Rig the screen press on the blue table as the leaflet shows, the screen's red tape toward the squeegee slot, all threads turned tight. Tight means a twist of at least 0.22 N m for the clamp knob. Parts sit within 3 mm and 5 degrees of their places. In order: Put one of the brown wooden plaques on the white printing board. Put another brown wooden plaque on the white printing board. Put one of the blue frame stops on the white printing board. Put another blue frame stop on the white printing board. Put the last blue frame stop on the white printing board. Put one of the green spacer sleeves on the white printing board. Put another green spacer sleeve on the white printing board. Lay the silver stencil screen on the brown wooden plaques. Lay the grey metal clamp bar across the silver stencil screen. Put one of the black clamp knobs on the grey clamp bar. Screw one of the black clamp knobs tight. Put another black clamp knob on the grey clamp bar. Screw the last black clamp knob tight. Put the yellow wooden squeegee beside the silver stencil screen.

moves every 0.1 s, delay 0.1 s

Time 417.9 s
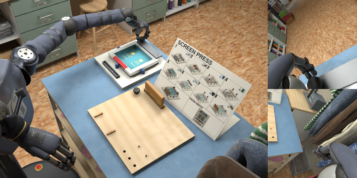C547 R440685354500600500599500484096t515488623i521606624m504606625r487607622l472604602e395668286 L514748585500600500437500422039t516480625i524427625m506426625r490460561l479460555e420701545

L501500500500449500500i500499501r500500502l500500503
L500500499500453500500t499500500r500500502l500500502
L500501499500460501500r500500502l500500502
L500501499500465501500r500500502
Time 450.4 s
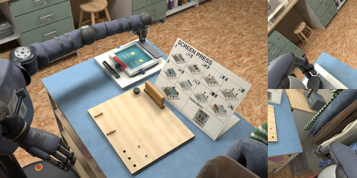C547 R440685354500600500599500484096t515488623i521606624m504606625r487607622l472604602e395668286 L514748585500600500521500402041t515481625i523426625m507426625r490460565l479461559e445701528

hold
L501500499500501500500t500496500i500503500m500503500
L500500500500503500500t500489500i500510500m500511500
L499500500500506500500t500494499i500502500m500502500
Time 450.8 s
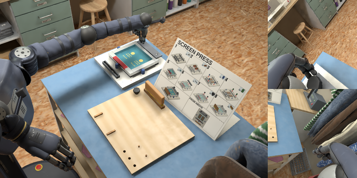C547 R441685354500600500599500484096t515488623i521606624m504606625r487607622l472604602e395668286 L514748585500600500519500402034t515477625i523429625m507429625r490460566l479461560e444701528

L500500501500512500500t501490497i500504499m499504498r500500497l500500498
L501500500499526500500t501485495i499505498m499505497l501500497
L500499500499538500500t501484496i499507498m500507497
L499499500500544499500m500508498r500500497l501499497
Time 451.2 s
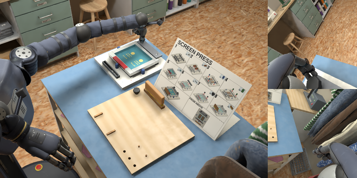C547 R441685354500600500599500484096t515488623i521606624m504606625r487607622l472604602e395668286 L515749585499600500483500401029t516474624i523431625m506430624r490460563l479461557e432703538

L499499501500546499500
L499498501500546500500t500485496r500500497l500500498
L500498500500545500500t499485496m500507498r500499497l500500498
L500499501499543499500i500506499l500500498e488494506
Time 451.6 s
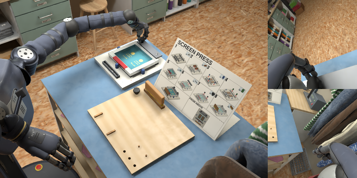C547 R440685354500600500599500484096t515488623i521606624m504606625r487607622l472604602e395668286 L514749585499600500425499434029t516474624i523431625m506430625r490460560l479460555e419701546

L500498501499540499500r500499497l500499498
L501498501500538499500
L501498501500536499500t498485496r500499498l500499498
L501498501500533499500
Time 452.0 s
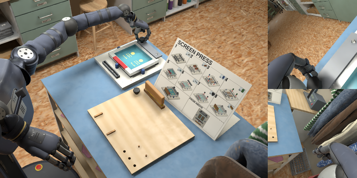C547 R440685354500600500599500484096t515488623i521606624m504606625r487607622l472604602e395668286 L514749585499600500401499485029t516475624i524432625m506431625r490459557l478459552e422701544

L501499500500521499500
Lm500506498r500499499
hold
hold
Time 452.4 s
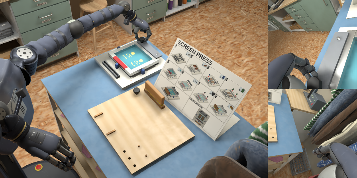C547 R440685354500600500599500484096t515488623i521606624m504606625r487607622l472604602e395668286 L514749585500600500400500504029t516475624i524432625m506431625r490458556l478459551e427702541

L501499500500498500500t499492498i499503499m500503499
L501499500500495500500t500501500i500501500m500501500
L501499501500488500500t500501500i500498500m500498500
L500499501500479500500t500502500i500497500m500497500
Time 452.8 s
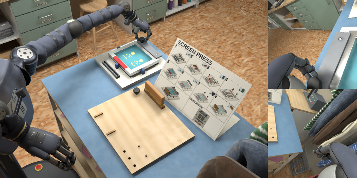C547 R440685354500600500599500484096t515488623i521606624m504606625r487607622l472604602e395668286 L514748585500600500400500498031t516477624i524432625m506431625r490458556l478459551e426702542

L500499500500471500500t500502500i500495500m500496500
L500500499499465499500i500497500
L500500499499462499500t500502500i500498500m500498500r500501502l500500501
L500500499500459500500i500499500l500500503
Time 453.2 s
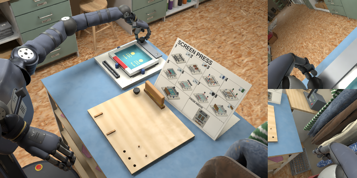C547 R440685354500600500599500484096t515488623i521606624m504606625r487607622l472604602e395668286 L514748585500600500415500448038t516480624i524427625m506427625r490458556l478459551e418701546

L501500500500457500500i500499500m500499500r500502506l500501503
L501500500500453500500i500499500l501502506e524503488
L500500500500450500500t499501500
L501499499500452500500r500500502l500500503
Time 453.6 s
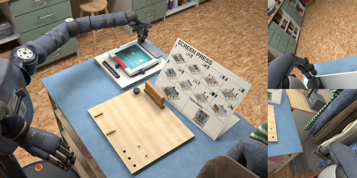C547 R440685354500600500599500484096t515488623i521606624m504606625r487607622l472604602e395668286 L514748585501600500467500406039t516480624i524426625m506426625r490460562l478460557e427702542

L501500499500456501500r500500502l500500502
L500500499500465501500i500499500r500500502
L499501498500482501500r500500502
Lr500500502
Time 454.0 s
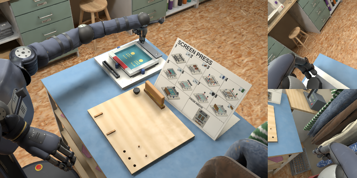C547 R441685354500600500599500484096t515488623i521606624m504606625r487607622l472604602e395668286 L515748585501600500515500401040t515481624i524426625m506426625r490460564l478461559e442702530

hold
hold
hold
Lt500497500i500502500m500503500
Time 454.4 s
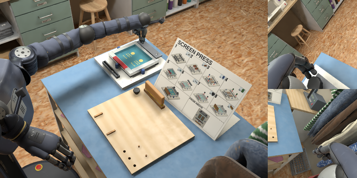C547 R440684354500600500599500484096t515488623i521606624m504606625r487607622l472604602e395668286 L514748585500600500515500401040t515481624i524425625m506426625r490460566l478460559e442702530

Lt500488500i500510500m500511500
Li500511500m500511500
Lt500489500i500511500m500508500
Lt500495499i499501500m500503499
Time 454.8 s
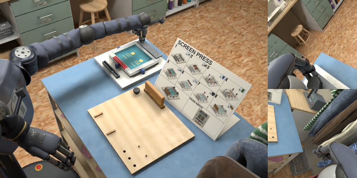C547 R440684354500600500599500484096t515488623i521606624m504606625r487607622l472604602e395668286 L514748585500600500515500401029t515476625i525432626m506431626r490460566l478460559e442702530

Lt502481494i498506498m500508496r500499498l501500499
Lt503468487i497512495m499514493r500500497l501500497
Lt504465485i498516494m499517492
L500500500500501500500t504465486i498518494m499519492r500500497
L500499501500515500500i498518495r500500497l500500498
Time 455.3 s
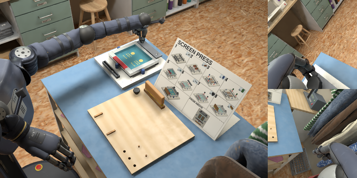C547 R440685354500600500599500484096t515488623i521606624m504606625r487607622l472604602e395668286 L514748585500600500515500401027t515473624i524432625m505431625r490460563l479460557e442702530

L500499501500531500500l500500498e462500530
L499500500499541500500r500500497l500499498
L499500500499545500500
L500500500500547500500t502465486r500499497l500499498
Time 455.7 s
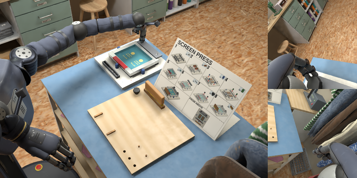C547 R440685354500600500599500484096t515488623i521606624m504606625r487607622l472604602e395668286 L514748585500600500477500403027t516474624i524432625m505432625r490460560l479460555e430702540

L500499500500548499500
L500499500499546499500
L501499500500542499500m501518493r499499499l500499498
L501499500500539499500
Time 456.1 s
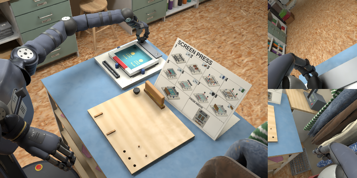C547 R440684354500600500599500484096t515488623i521606624m504606625r487607622l472604602e395668286 L514748585499600500416499446027t516474624i524432625m505432625r490459557l478459553e418701546

L501499500500537499500
L501499501500536500500r500499499
L501499500500528500500
L501499498500514499500
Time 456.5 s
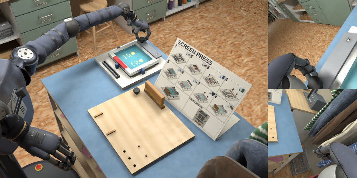C547 R440684354500600500599500484096t515488623i521606624m504606625r487607622l472604602e395668286 L514748585500600500400500497027t518475625i524433625m507433625r490458556l478458551e427702541

Lt498465485m499516493r500499499
hold
hold
L501499498500498500500t498481495i499509498m500508497
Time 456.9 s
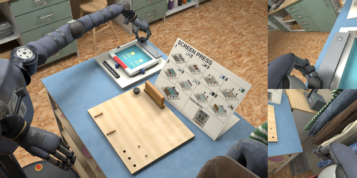C547 R440684354500600500599500484096t515488623i521606624m504606625r487607622l472604602e395668286 L514748585500600500400500503027t518474624i524432625m506433625r490457556l478458551e428702541

L501499498500496500500t501500500i501500500m501500500
L501499499500495500500t501501500i500498500m501499500
L500499499500493500500t501502500i500497500m501497500
L500500499500487500500t501502500i500496500m500496500
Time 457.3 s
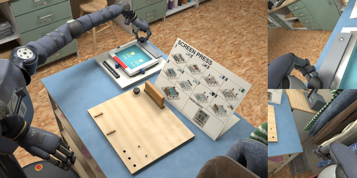C547 R440684354500600500599500484096t515488623i521606624m504606625r487607622l472604602e395668286 L514748585500600500400500498030t518477625i525432625m506432626r490457556l478458551e426702542

L500500500501479500500t500506500i500493500m500493500r500502502l500501501
L499500500500471500500t498505499i499496500m500495500r500501504l501503503
L499500500500465500500t497503500i499498500r500503505l501502505
L500500500500461500500t497499500r500501506e497494502
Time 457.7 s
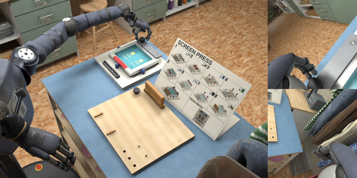C547 R440685354500600500599500484096t515488623i521606624m504606625r487607622l472604602e395668286 L514748585500600500407500462043t517483624i524425625m506425625r490459558l478460553e418701546

L501500500500458500500r500500504l500500502
L501499500500455500500r500500504l500500502
L500500499500452500500r500500502
L500500500500451500500r500500502l500500502
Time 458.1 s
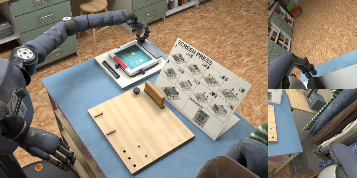C547 R440685354500600500599500484096t515488623i521606624m504606625r487607622l472604602e395668286 L514748585500600500441500419041t515481625i524426625m506425625r490460563l478461556e421701545

L500500500500455500500r500500502l500500502
L501501499499461501500
L500501499499467501500l501500502
L499501498500480501500
